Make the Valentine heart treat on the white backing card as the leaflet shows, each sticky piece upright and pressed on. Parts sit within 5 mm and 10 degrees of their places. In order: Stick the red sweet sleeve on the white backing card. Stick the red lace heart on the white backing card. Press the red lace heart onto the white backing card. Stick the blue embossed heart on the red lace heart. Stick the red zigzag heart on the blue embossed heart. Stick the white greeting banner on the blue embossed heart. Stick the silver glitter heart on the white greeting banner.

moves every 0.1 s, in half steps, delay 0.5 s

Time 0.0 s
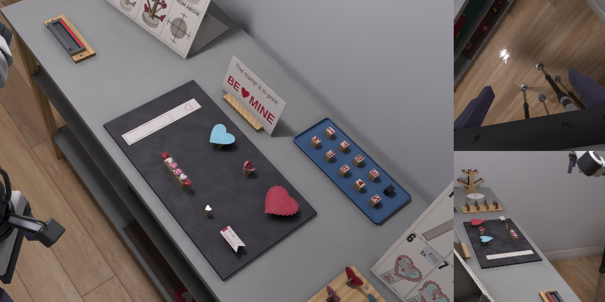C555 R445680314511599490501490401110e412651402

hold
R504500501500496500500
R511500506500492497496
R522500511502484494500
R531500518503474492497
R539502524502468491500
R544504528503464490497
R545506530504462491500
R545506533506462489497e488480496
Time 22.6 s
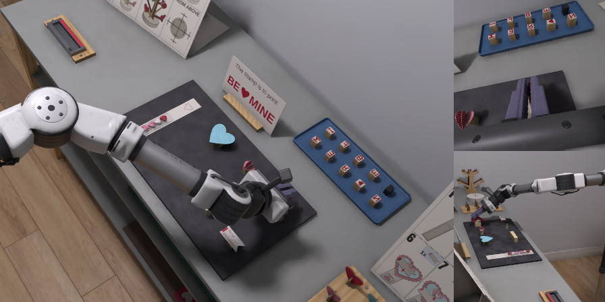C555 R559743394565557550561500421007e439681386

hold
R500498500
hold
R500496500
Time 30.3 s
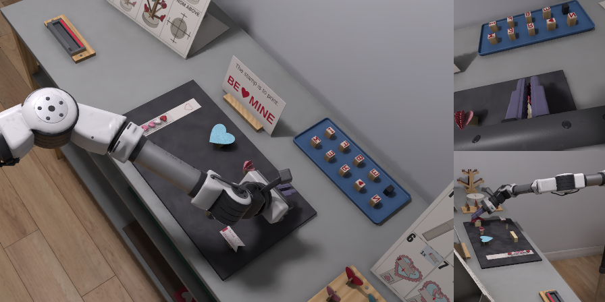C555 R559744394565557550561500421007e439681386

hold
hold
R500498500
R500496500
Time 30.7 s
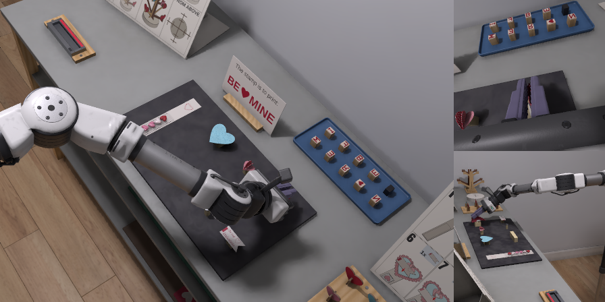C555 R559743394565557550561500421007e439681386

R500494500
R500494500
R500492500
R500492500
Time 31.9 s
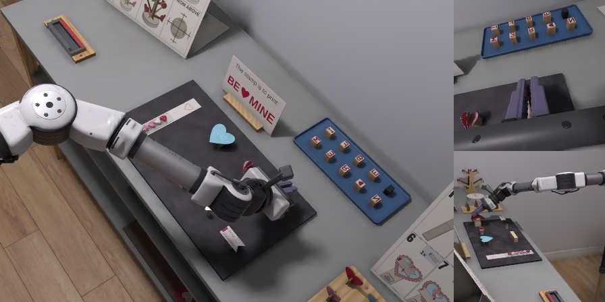C555 R559741394565557550561500421007e438679386

R432492569e435478554
R427500575e428482554
R426500577e423484550
R424500576e421488546
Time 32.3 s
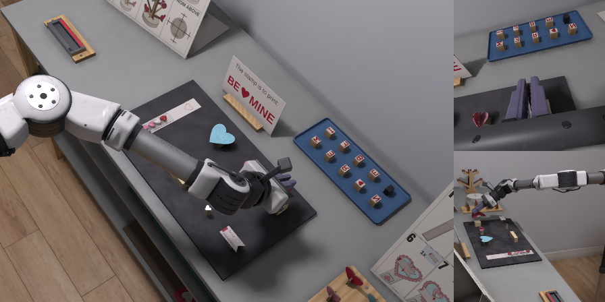C555 R557735396565557550561500421007e436676389

R424500576e423490540
R427500575e425488534
R427504575e427486528
R427514573e427496525
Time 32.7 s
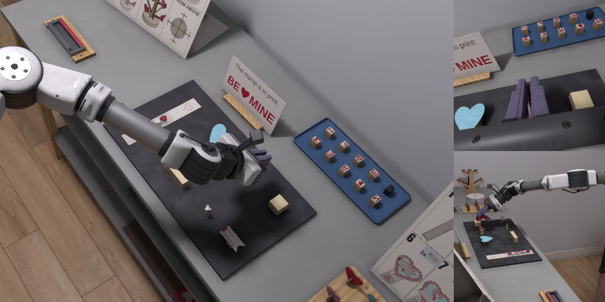C555 R542733411565557550561500421007e423671400

R429526572e432508522
R438534564e443518517
R449540552e456524512
R465532534e470518507
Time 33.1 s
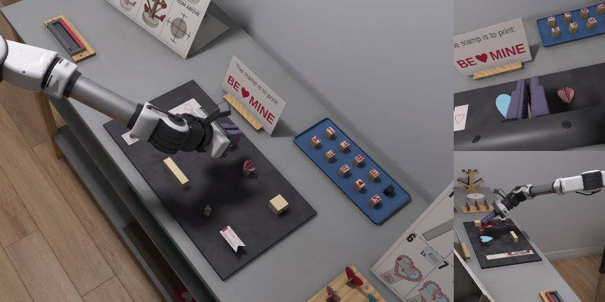C555 R526733427565558550561500421007e406669408

R479520522e482512504
R490508510e489504502
Re497500500
hold
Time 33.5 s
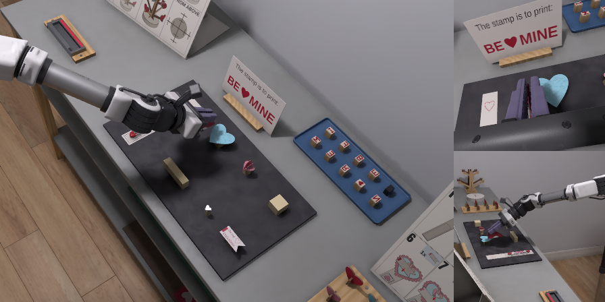C555 R512739441565558550561500421007e392670413

hold
R497502510
R492504524
R485506544
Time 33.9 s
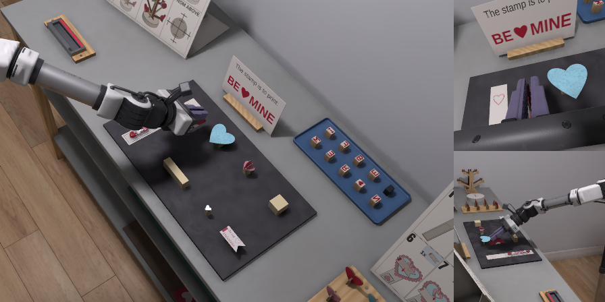C555 R508743445565558550561500421007e387672414

R483508557e492498501
R480510567500498497500e494498501
R481512566e494504501
R490520550e504516501
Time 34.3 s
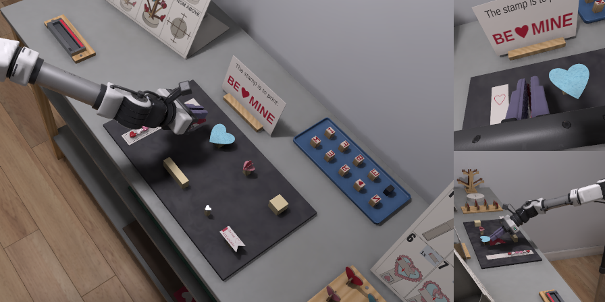C555 R507743446564558550561500421007e387672414

R500522530
R505520514
R504512505500500500517
R503506500
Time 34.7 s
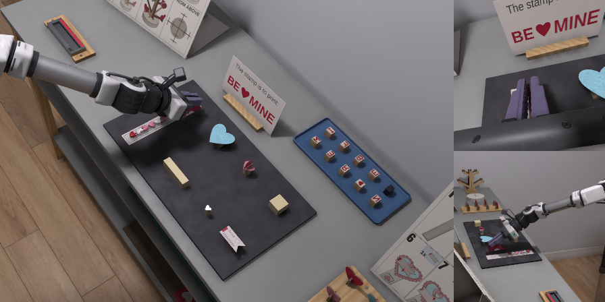C555 R503745459565557551562500421007e385672414

hold
hold
R500500500500500500520
R500502500
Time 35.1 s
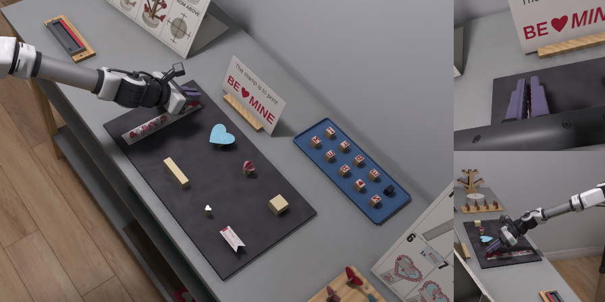C555 R503749465565557550562499421007e387676414

hold
hold
hold
R500496503
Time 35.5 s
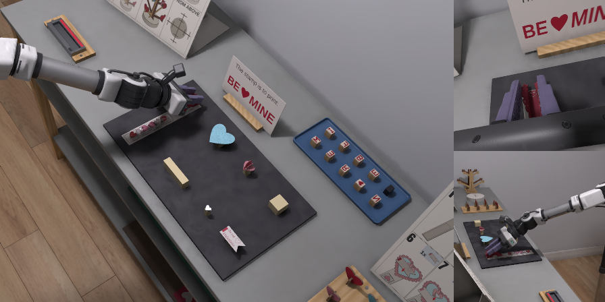C555 R503749464565557550562499421031e387676414

R500494503
R502494504
R503500502
R502504501
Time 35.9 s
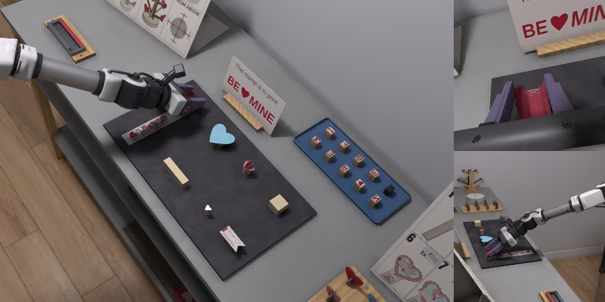C555 R503750464565557550562499421044e387677414

R500508500500500500516
R499510502
R500510500500500500530
R500512500
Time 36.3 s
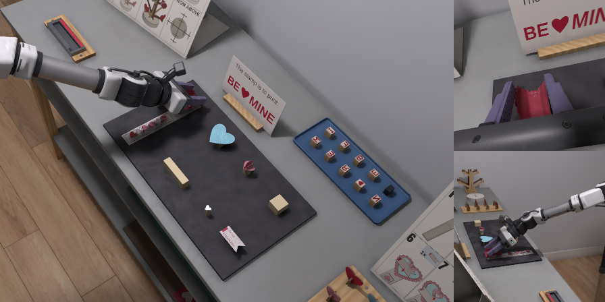C555 R504748465565557550562499421044e387676414

R500512500
R500508500
hold
hold
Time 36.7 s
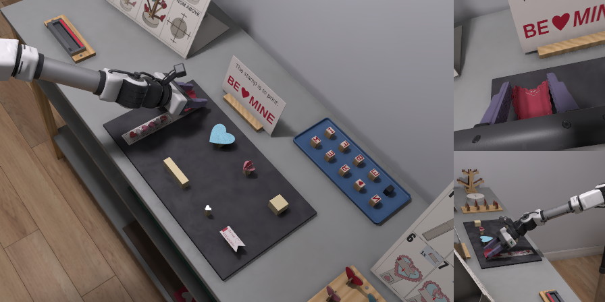C555 R504750465565557550562499421059e388677414

R498500499
R498502496
R498502496
R498502496500500500504
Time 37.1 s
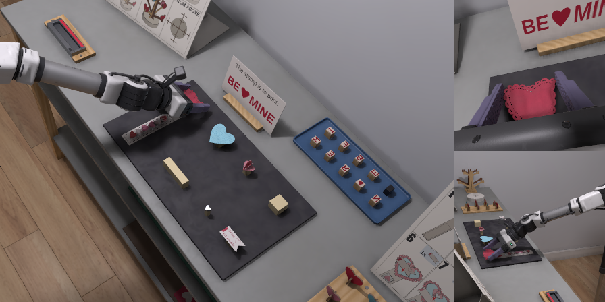C555 R504752465565557550562499421074e388679414

R498502499
R498504499
R500504500
hold
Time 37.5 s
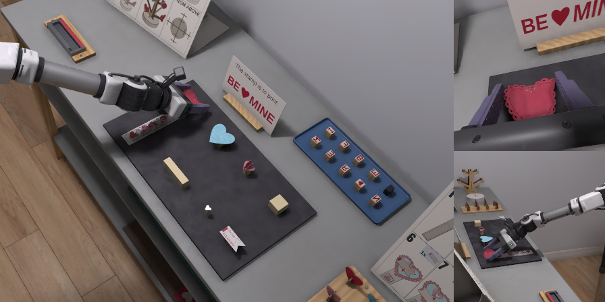C555 R504752465565557550562499421074e387679414

hold
hold
hold
hold
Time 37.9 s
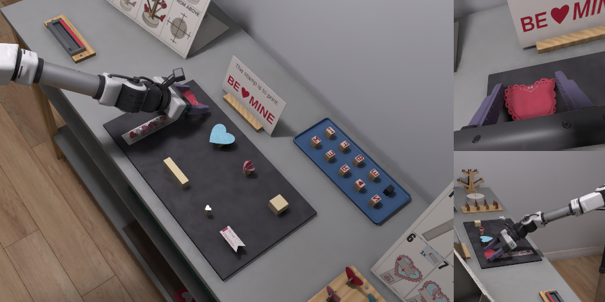C555 R503753464565557550562499421074e387680414

R500500500500500500505
R499500502
hold
hold
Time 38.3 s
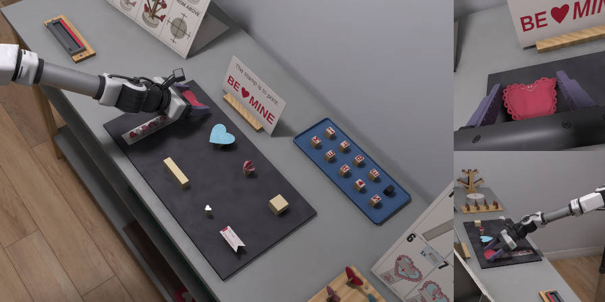C555 R503753464565557550562499421078e387680414

R500500500500500500505
hold
hold
R499500502
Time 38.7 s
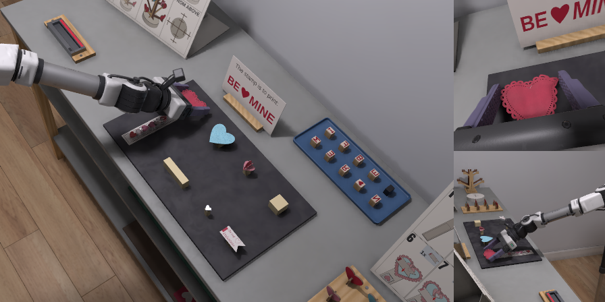C555 R503753465565557550562499421083e387680414

hold
hold
hold
hold
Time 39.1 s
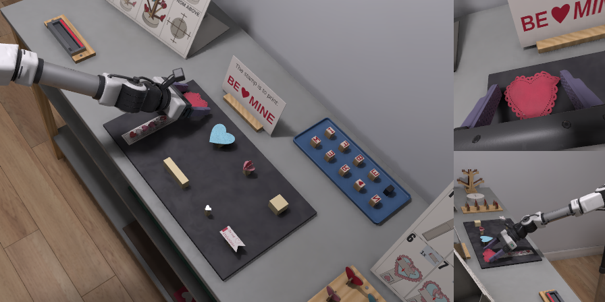C555 R503753465565557550562499421088e387680414

R501500498500500500510
hold
hold
R500500500
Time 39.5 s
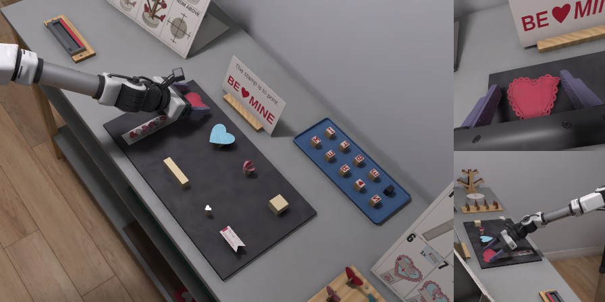C555 R503753465565557550562499421088e387680414

hold
hold
R502492501496500505493
R503484502494500508464
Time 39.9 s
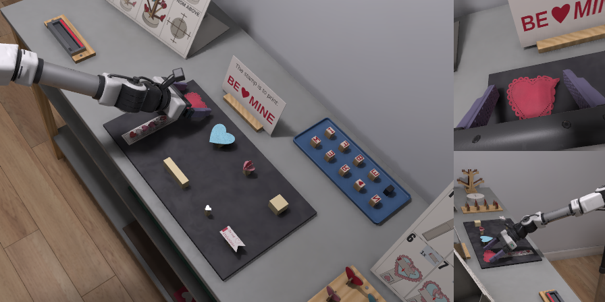C555 R503753465565557550562499421098e387680414

R509484504489500514500
R514494508486500519460e565434479
R519496511485500521460e565462479
R520500513483500523468
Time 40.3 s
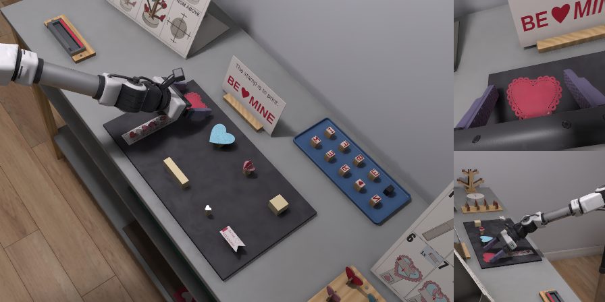C555 R503753465564558550562499421098e387680414

R523502509482500521500
R521508505481500523500
R515518503481500523500
R510518503485502517500
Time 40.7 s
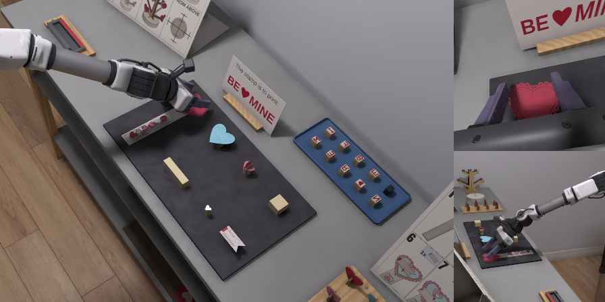C555 R506750466557568545562500421055e396668412

R504518501493502510500
R500510500
hold
hold
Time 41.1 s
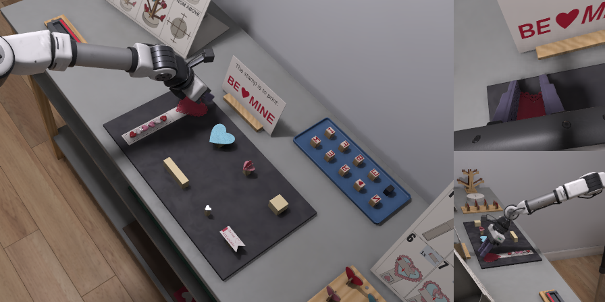C555 R510751469545582535562500422030e407672408

R500502500
hold
R500504500499500502500
hold
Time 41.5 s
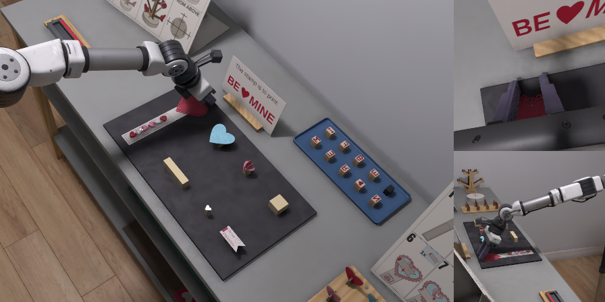C555 R511754469540586531562499421030e413678405

R500502500
R500502500
R500504500
R500504500
R500504500
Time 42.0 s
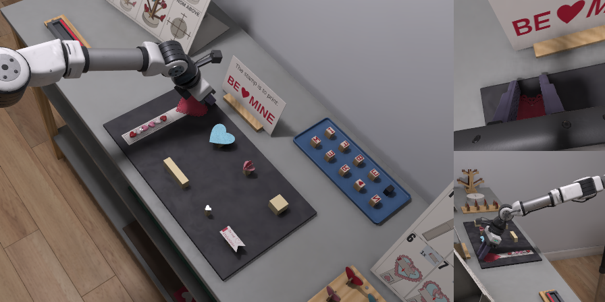C555 R511755469540587531562500421030e414679405

R500500500
hold
hold
hold
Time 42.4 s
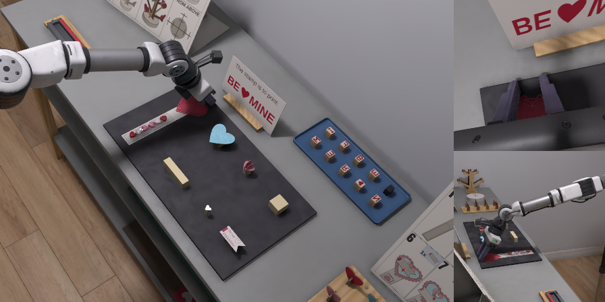C555 R511755469539587530562500421031e414679405

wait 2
R498502499
R497502498
R495502496
R495502496
R492502497
R492502497
R491502498
R494502498
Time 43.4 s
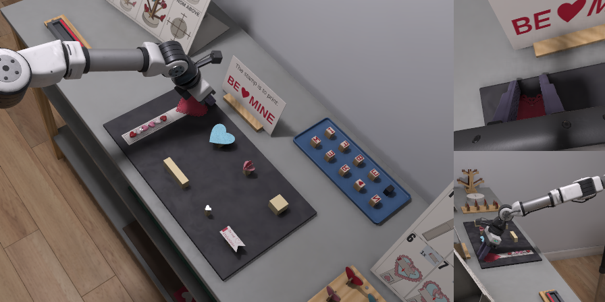C555 R510755469539587530562500421031e414679405

R494502498
R494502498
hold
hold
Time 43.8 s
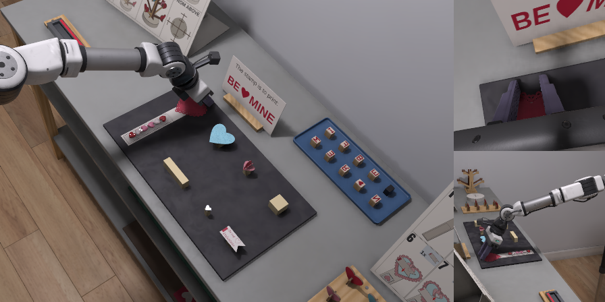C555 R509755468539587530562500421030e412677406

hold
R503494502499502502509
R505486504496504505540
R503478500492506511540
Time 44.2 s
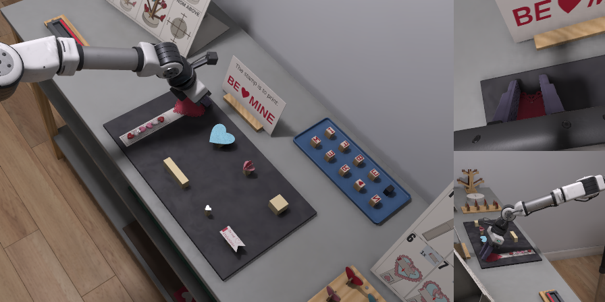C555 R508755468539587531562500421030e410676407

R495478496490508517540
R487484490489512519540
R481494486486512519531
R476500485488510516500
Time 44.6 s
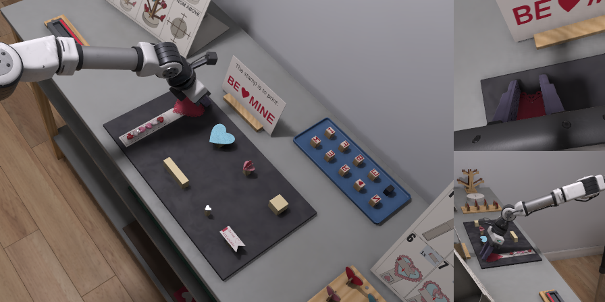C555 R508755468539587530561500421030e410676407

R478504486490508513500
R486510492
R494516495498502503500
R498514499
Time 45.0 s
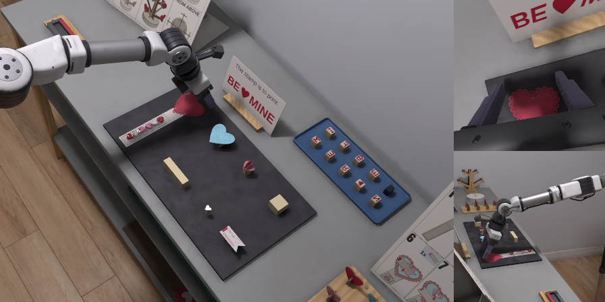C555 R507751467531593522556501417082e416678404

hold
hold
hold
R500504500
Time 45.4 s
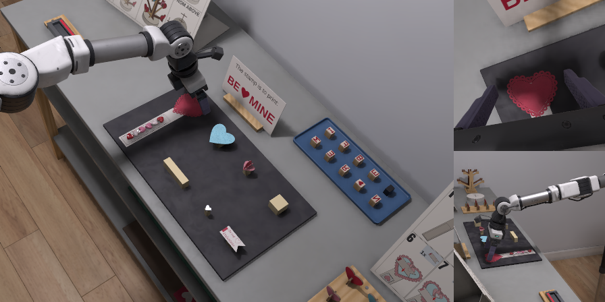C555 R503752464523596513552500414098e418679403

R498508499
R497510500
R499506502
hold
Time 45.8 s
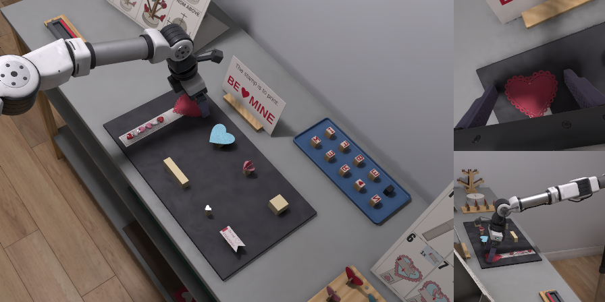C555 R502753464523597513551500414098e418680403

hold
hold
hold
R500502500
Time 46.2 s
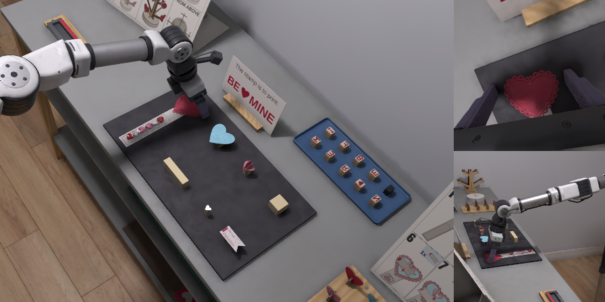C555 R502755464523597513551500414098e418680403

R500504500
hold
R500502500
R500502500
R500504500
hold
R500500500
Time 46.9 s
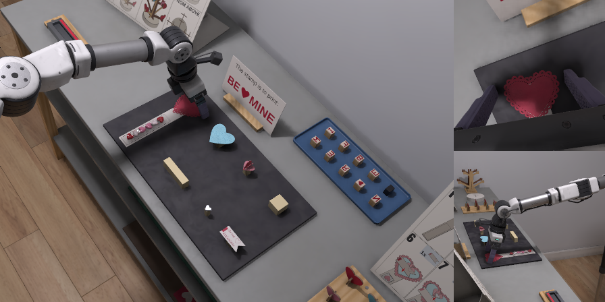C555 R502755464523597513551500414098e418681403

hold
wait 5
R500502500500500500491
hold
hold
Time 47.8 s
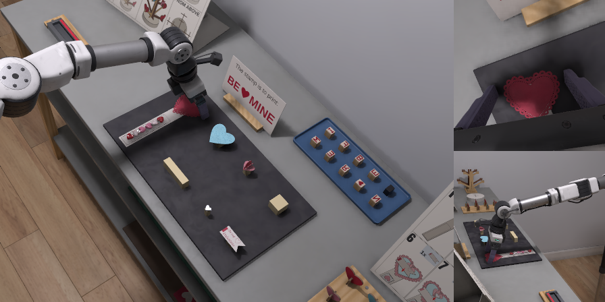C555 R502756464523596513551500414098e419681403

hold
R501502498500500500500
hold
hold
R500502500500500500495
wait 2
R500500500498500499495
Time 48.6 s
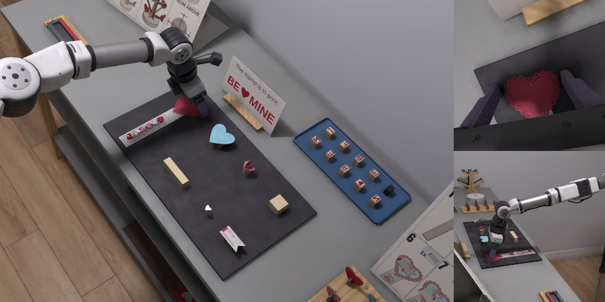C555 R502756464522596514551500414090e419681403

hold
R500502500
hold
hold
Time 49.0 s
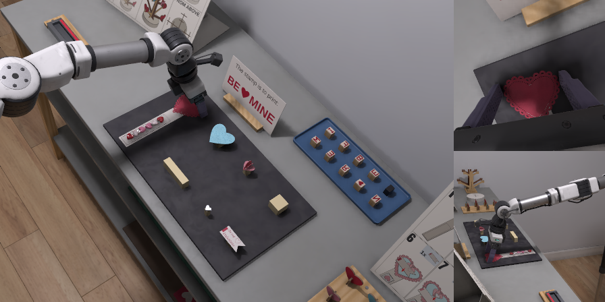C555 R502756464522596514551501414084e419681403

R500502500500500500517
hold
hold
R500502500
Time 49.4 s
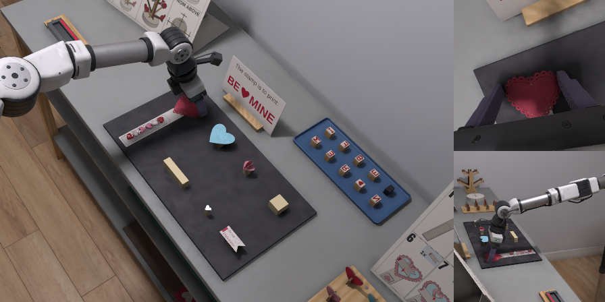C555 R502756464523596513551500414079e418681403

hold
hold
hold
R500502500502500501500
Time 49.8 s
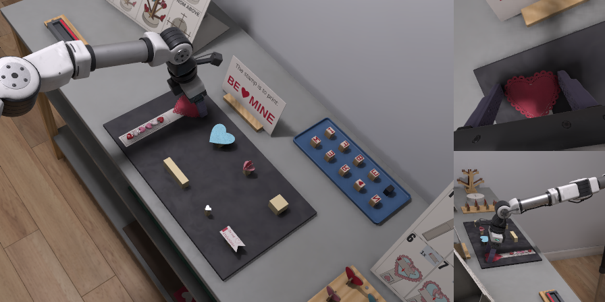C555 R502756464523596514551500414089e418681403

hold
R500502500
hold
hold
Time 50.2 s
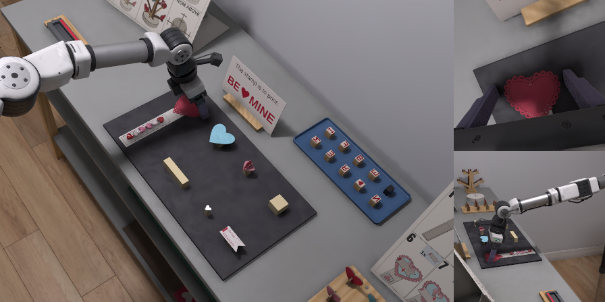C555 R502756464523596514551500414096e418681403

R500502500500500500492
hold
hold
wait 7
R500502500500500500495
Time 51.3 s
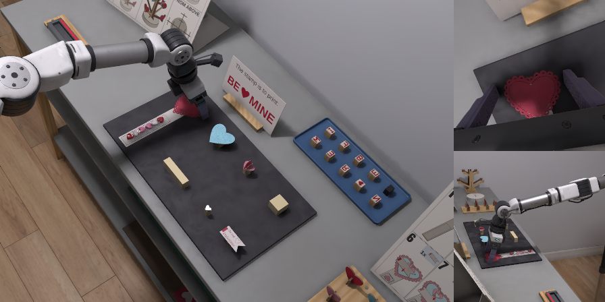C555 R502756464522596515551501414096e418681403

hold
hold
hold
R500502500500500500495
hold
